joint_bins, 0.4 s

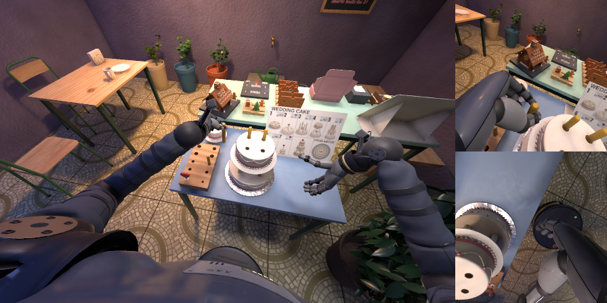R joints 25 43 -20 113 74 -99 144, 465 -184 304, 17 86 -48, -18 -45 -88, 96, tips 15 -28 114, 21 121 114, 4 122 116, -13 122 112, -29 118 91. L joints 29 36 -36 125 9 -77 108, 568 138 372, 50 -57 -65, -75 -66 0, 4, tips 15 -32 124, 16 -58 126, 7 -45 65, -10 -42 57, -22 -41 52. Torso joints 800. Base. Head 13 52. Camera 124 17 785, 60 14 -78, 22 -97 0

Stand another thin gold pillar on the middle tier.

128 128 128 128 128 128 128 255 128 128 128 128 128 128 128 128 128 128 128 128 128 128 128 157 89 104 116 128 113 117 0 128 128 128 128 128 128 128 128 128 128 128 128 128 128 128 128 128 128 128 128 128
